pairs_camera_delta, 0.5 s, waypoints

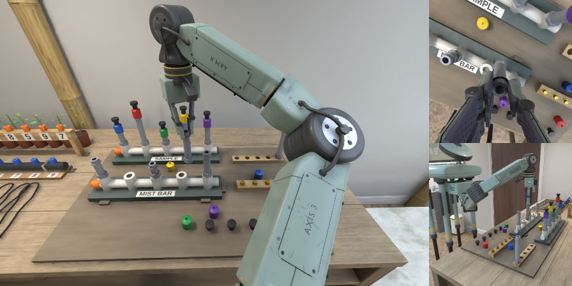R -83 -39 504, 1 81 59, 88 -28 38, 18. Base. Head 0 35. Camera 490, 0 -82 -58

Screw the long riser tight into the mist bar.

position x=-22 y=+27 z=-21 rotation rx=-0.4 ry=-2.9 rz=-2.1 grip=-4 | base forward=+0 left=+0 turn_left=+0.0 | head pan=+0.1 tilt=-0.1
